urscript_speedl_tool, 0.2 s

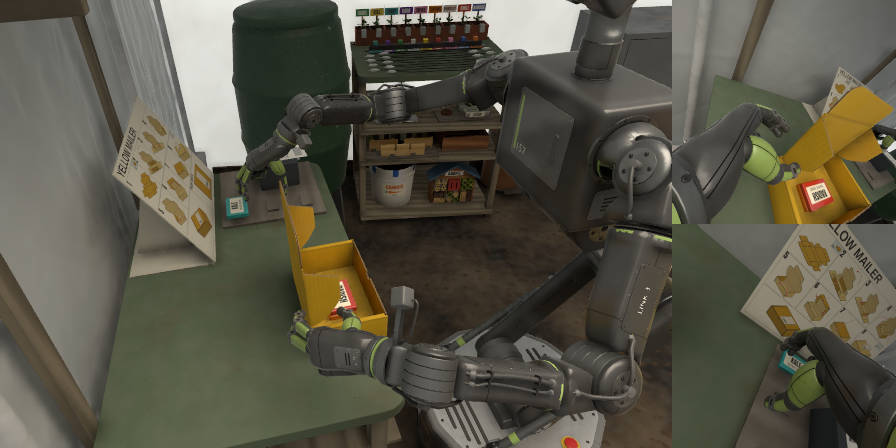R -197 627 992, -6 100 -2, -97 -7 -22, 75, tips 15 2 125, 24 91 125, 6 91 125, -10 40 66, -21 39 60. L -43 586 544, -22 37 90, 97 0 23, 50, tips 15 -14 125, 24 -79 125, 7 -79 125, -10 -40 66, -21 -39 60. Base. Camera 1504, -2 59 81, 100 3 0

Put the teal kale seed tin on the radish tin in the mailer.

speedl(in_tool([-0.158, 0.164, 0.029, 0.17, 0.00, -0.01]), a=5) # right
rq_move(56) # right
set_thumb([0.000, 0.000, 0.000]) # right
set_index([0.000, 0.000, 0.000]) # right
set_middle([0.000, 0.000, 0.000]) # right
set_ring([0.000, 0.000, 0.000]) # right
set_little([0.000, 0.000, 0.000]) # right
speedl(in_tool([0.000, 0.000, 0.000, 0.00, 0.00, 0.00]), a=5) # left
rq_move(122) # left
set_thumb([0.000, 0.000, 0.000]) # left
set_index([0.000, 0.000, 0.000]) # left
set_middle([0.000, 0.000, 0.000]) # left
set_ring([0.000, 0.000, 0.000]) # left
set_little([0.000, 0.000, 0.000]) # left
set_base([0.000, 0.000, 0.00])
